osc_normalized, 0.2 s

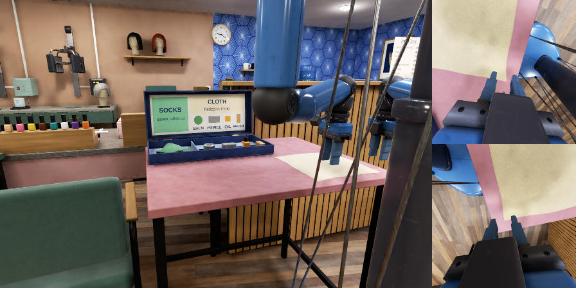R 328 -200 69, 5 1 -100, 97 25 5, 32. L 280 -11 70, 5 1 -100, -97 -24 -5, 32. Base. Camera -464 366 309, 97 -1 -25, -1 -100 0

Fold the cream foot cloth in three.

[0.013, 0.022, -0.140, 0.001, 0.000, 0.028, 0.33, -0.002, 0.018, -0.146, 0.001, 0.001, 0.028, 0.32, 0.000, 0.000, 0.000]
